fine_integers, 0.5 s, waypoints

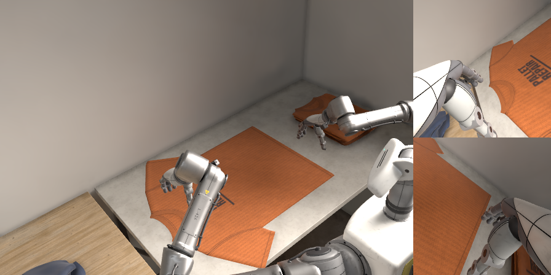R 578 -293 140, 0 0 -100, 100 0 0, 101, tips 9 -7 134, 25 110 136, 6 110 135, -11 110 131. L 584 334 248, 0 0 -100, -100 0 0, 101, tips 9 7 134, 25 -110 135, 6 -110 135, -11 -110 131. Base. Camera -274 799 1195, 66 -45 -60, -61 -79 -8
57754,-29340,13972,-22163,-22246,-35,10081,913,-740,13363,2480,10953,13551,645,10971,13528,-1135,10998,13131,58419,33415,24780,22203,-22194,-9,10084,912,743,13363,2480,-10966,13548,645,-10957,13527,-1130,-11005,13128,0,0,0

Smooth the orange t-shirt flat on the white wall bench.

57755,-29314,10751,-22153,-22244,-32,6243,1265,1297,13368,2472,8864,13553,640,8894,13527,-1130,8922,13128,58046,32418,17958,22194,-22200,-7,6366,1227,-1235,13391,2471,-8941,13563,641,-8881,13526,-1124,-8918,13125,0,3,2
